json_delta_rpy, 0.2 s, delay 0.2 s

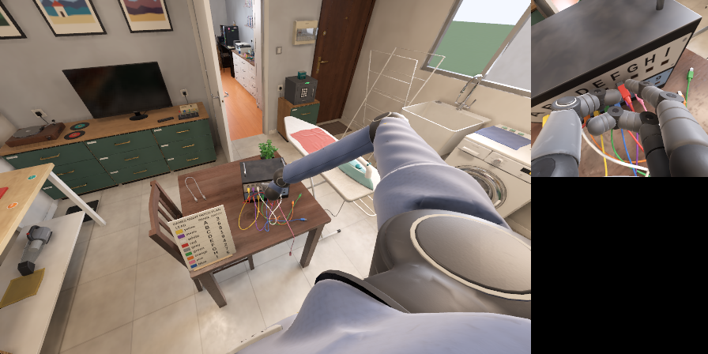R 768 -501 898, 62 -39 -67, -70 -66 -26, 0, tips 0 -9 164, 15 17 178, -15 -25 119. Base. Camera 124 -53 1738, 61 -39 -69, -54 -84 0

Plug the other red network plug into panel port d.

{"arm": {"position": {"x": 0.9, "y": 0.1, "z": 0.0}, "rotation": {"roll": -1.1, "pitch": 0.1, "yaw": -1.1}}}
